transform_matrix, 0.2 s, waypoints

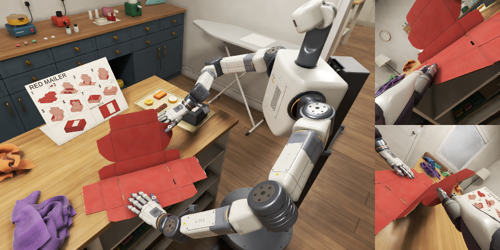R 539 -23 917, 21 12 -97, 85 47 24, 28, tips 58 103 74, 27 140 101, 5 153 102, -17 145 98, -40 123 85. L 603 316 775, 25 -25 -94, -65 67 -35, 29, tips 54 -104 75, 28 -144 96, 4 -154 101, -17 -145 97, -40 -123 85. Base. Camera 512 856 1683, -4 -77 -63, -100 1 5
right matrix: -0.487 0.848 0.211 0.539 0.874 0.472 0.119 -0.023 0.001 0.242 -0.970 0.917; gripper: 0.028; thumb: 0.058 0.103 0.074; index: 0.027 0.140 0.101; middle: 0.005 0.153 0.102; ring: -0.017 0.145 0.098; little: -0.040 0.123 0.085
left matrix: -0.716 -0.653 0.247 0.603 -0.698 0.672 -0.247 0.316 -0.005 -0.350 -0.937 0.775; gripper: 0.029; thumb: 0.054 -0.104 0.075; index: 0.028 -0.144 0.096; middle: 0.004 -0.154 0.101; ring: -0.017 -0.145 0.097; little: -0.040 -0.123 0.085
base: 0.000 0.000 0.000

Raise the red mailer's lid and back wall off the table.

right matrix: -0.463 0.861 0.212 0.513 0.887 0.449 0.110 -0.060 -0.001 0.239 -0.971 0.910; gripper: 0.027; thumb: 0.055 0.105 0.075; index: 0.027 0.142 0.099
left matrix: -0.712 -0.666 0.220 0.601 -0.702 0.676 -0.224 0.318 0.001 -0.314 -0.950 0.767; gripper: 0.014; thumb: 0.055 -0.104 0.075; index: 0.028 -0.142 0.098; middle: 0.002 -0.144 0.112; ring: -0.018 -0.144 0.097
